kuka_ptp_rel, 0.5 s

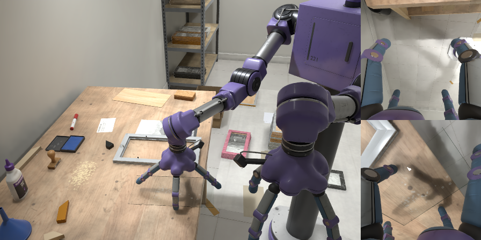R joints 58 -11 35 30 -112 -1, 767 -131 21, 2 -2 -100, 69 72 0, 162, tips 0 -91 179, 146 0 158, 0 91 179, -146 0 157. L joints 81 3 30 55 -146 140, 791 319 290, -2 6 -100, -8 -100 -6, 195, tips 0 110 179, 110 0 179, 0 -110 179, -110 0 179. Camera 1265 559 855, -51 -67 -54, -78 62 -4

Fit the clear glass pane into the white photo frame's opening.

R: PTP_REL {A1 0.40, A2 0.08, A3 -1.37, A4 -0.59, A5 1.38, A6 -0.62}
R: GRIP(138.9)
R: SET_thumb({thumb_x 0.0, thumb_y 12.2, thumb_z -0.1})
R: SET_middle({middle_x -0.6, middle_y -11.8, middle_z 0.1})
L: PTP_REL {A1 0.10, A2 -0.01, A3 -0.22, A4 -0.20, A5 0.24, A6 -0.18}
